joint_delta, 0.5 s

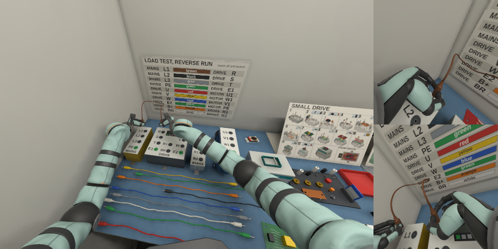R joints 57 12 -39 69 27 -48 127, 665 64 157, 34 84 -42, 87 -45 -20, 2, tips 16 29 90, 17 48 92, 5 38 53. L joints 41 12 -2 77 28 -58 96, 696 162 143, 53 -69 -49, -73 -66 15, 2, tips 15 -28 90, 16 -48 92, 6 -38 53. Torso joints 268. Base. Head -7 36. Camera 134 -10 603, 74 -10 -66, -12 -99 1

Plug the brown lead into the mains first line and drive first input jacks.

R454469502467277619519498t501508496i500491494m500501499 L450493482459422746444498t501487494i502512492m500500500 B500500500
